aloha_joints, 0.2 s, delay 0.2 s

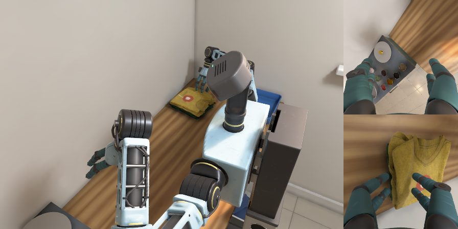R joints 69 82 -75 48 115 -93 -116, 391 -606 86, 9 41 -91, 14 90 42, 46, tips 18 -31 131, 19 31 131, -19 31 131, -19 -31 131. L joints 169 82 -106 128 119 -115 85, 298 310 401, 42 3 -91, -75 -56 -37, 112, tips 19 66 131, 19 -66 131, -19 -66 131, -19 67 131. Torso joints 627. Base. Camera -82 653 987, 37 -68 -63, -89 -45 -4
[2.945, 1.428, -1.850, 2.235, 2.081, -2.009, 1.487, 1.00, 0.019, 0.066, 0.131, 0.019, -0.066, 0.131, -0.019, -0.066, 0.131, -0.019, 0.067, 0.131, 1.209, 1.423, -1.307, 0.833, 2.000, -1.631, -2.017, 0.41, 0.018, -0.031, 0.131, 0.019, 0.031, 0.131, -0.019, 0.031, 0.131, -0.019, -0.031, 0.131, 0.627, 0.000, 0.000, 0.000]

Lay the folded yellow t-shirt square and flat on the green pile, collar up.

[2.945, 1.428, -1.850, 2.235, 2.081, -2.009, 1.487, 1.00, 0.019, 0.066, 0.131, 0.019, -0.066, 0.131, -0.019, -0.066, 0.131, -0.019, 0.067, 0.131, 1.191, 1.419, -1.312, 0.828, 2.011, -1.615, -2.027, 0.35, 0.018, -0.026, 0.130, 0.019, 0.023, 0.129, -0.019, 0.023, 0.129, -0.019, -0.023, 0.130, 0.627, 0.000, 0.000, 0.000]
